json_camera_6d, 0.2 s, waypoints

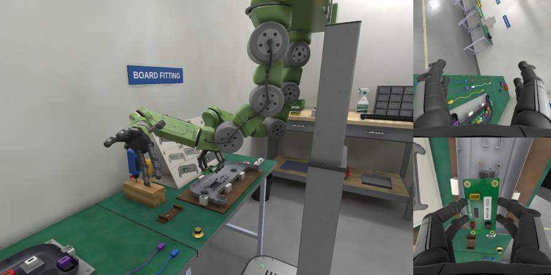R 22 148 1075, -2 98 19, 91 9 -39, 53, tips 18 -35 146, 18 34 146, -18 34 146, -18 -35 147. L -183 57 570, 17 47 -87, -50 -72 -48, 126, tips 18 74 147, 18 -74 147, -18 -74 147, -18 74 147. Base. Camera 519, -1 -97 -25
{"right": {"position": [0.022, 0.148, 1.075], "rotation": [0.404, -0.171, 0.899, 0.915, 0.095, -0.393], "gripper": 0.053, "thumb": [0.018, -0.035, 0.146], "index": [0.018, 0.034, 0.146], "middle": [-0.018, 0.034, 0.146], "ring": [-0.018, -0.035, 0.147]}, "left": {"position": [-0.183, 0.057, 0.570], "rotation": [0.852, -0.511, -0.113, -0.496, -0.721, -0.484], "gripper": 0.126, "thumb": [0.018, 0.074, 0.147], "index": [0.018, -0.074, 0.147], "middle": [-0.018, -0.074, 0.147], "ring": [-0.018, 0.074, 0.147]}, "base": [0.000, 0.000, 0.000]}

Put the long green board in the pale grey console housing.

{"right": {"position": [0.034, 0.176, 1.087], "rotation": [0.482, -0.212, 0.850, 0.876, 0.106, -0.471], "gripper": 0.038, "thumb": [0.018, -0.024, 0.144], "index": [0.018, 0.019, 0.143], "middle": [-0.018, 0.019, 0.143], "ring": [-0.018, -0.018, 0.143]}, "left": {"position": [-0.196, 0.075, 0.587], "rotation": [0.895, -0.358, -0.267, -0.444, -0.644, -0.623], "gripper": 0.126, "thumb": [0.018, 0.074, 0.147], "index": [0.018, -0.074, 0.147], "middle": [-0.018, -0.074, 0.147], "ring": [-0.018, 0.074, 0.147]}, "base": [0.000, 0.000, 0.000]}
